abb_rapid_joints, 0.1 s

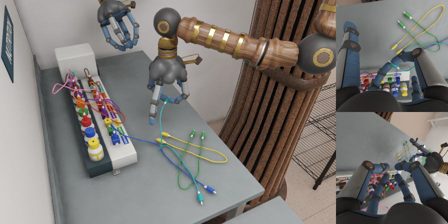R joints 87 48 -101 101 86 -86 -42, 501 -291 1124, -15 62 -77, 56 70 45, 28, tips 0 -24 179, 24 0 179, 0 24 179, -24 0 179. L joints 43 15 -88 101 16 -102 -9, 484 -5 1014, -1 1 -100, -55 84 1, 6, tips 0 13 161, 124 0 174, 1 -13 161, -116 0 177. Torso joints 708. Base. Camera 861 628 1562, -40 -67 -63, -86 51 1
T_ROB_R: MoveAbsJ [86.9,47.7,-101.0,100.6,85.8,-86.1,-41.8], vmax, fine, tool0;
T_ROB_R: g_MoveTo 28.4;
T_ROB_R: Set_thumb [0.0,-23.7,179.2];
T_ROB_R: Set_index [24.1,0.0,179.1];
T_ROB_R: Set_middle [0.1,24.4,178.9];
T_ROB_R: Set_ring [-24.3,-0.2,179.1];
T_ROB_L: MoveAbsJ [43.1,15.5,-87.8,101.2,15.6,-101.8,-8.9], vmax, fine, tool0;
T_ROB_L: g_MoveTo 6.3;
T_ROB_L: Set_thumb [0.0,12.7,160.8];
T_ROB_L: Set_index [123.9,0.0,174.2];
T_ROB_L: Set_middle [0.9,-13.1,160.9];
T_ROB_L: Set_ring [-116.1,0.4,176.8];
Set_torso [708.2];
Set_base [0.0,0.0,0.0];

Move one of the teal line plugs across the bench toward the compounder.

T_ROB_R: MoveAbsJ [87.0,47.9,-100.8,100.1,86.6,-86.8,-42.5], vmax, fine, tool0;
T_ROB_R: Set_index [23.8,0.0,179.3];
T_ROB_R: Set_middle [-0.1,24.8,179.2];
T_ROB_R: Set_ring [-23.8,-0.2,179.3];
T_ROB_L: MoveAbsJ [33.3,18.3,-84.4,96.8,18.2,-98.3,10.2], vmax, fine, tool0;
T_ROB_L: g_MoveTo 0.0;
T_ROB_L: Set_thumb [0.0,-4.2,146.2];
T_ROB_L: Set_index [129.1,0.0,170.7];
T_ROB_L: Set_middle [0.0,13.6,136.8];
T_ROB_L: Set_ring [-116.1,0.4,176.7];
Set_base [-0.1,-0.1,0.0];
